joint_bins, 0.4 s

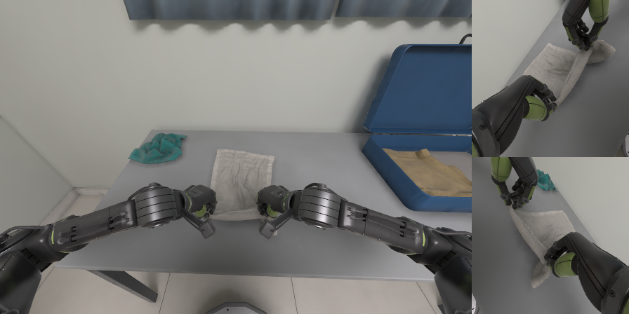R joints 47 45 -61 138 35 -84 50, 376 -92 866, 5 1 -100, 88 47 5, 0, tips 17 51 119, 22 57 125, 4 55 124, -13 52 122, -28 54 109. L joints 48 44 -62 137 35 -85 49, 378 88 865, 5 0 -100, -88 47 -4, 0, tips 17 -44 123, 22 -59 126, 4 -55 124, -12 -52 122, -28 -55 110. Torso joints 368. Base. Head 0 42. Camera 105 0 1343, 74 0 -67, 0 -100 0

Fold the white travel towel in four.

121 129 125 137 128 121 134 0 128 128 128 128 128 128 128 128 128 128 128 128 128 128 128 120 131 126 137 129 123 134 0 128 128 128 128 128 128 128 128 128 128 128 128 128 128 128 128 128 128 128 128 128
